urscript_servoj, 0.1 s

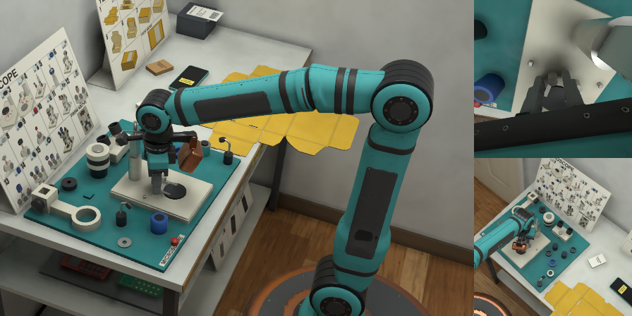R joints 5 -6 120 0 66 155, 566 -41 50, 0 0 -100, 34 -94 0, 29. Camera 249 1182 1158, 8 -78 -62, -98 -18 10
servoj([0.0829, -0.1000, 2.0883, 0.0024, 1.1547, 2.7133])
rq_move(189)

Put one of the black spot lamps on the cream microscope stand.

servoj([0.0854, -0.1165, 2.0661, 0.0023, 1.1931, 2.7109])
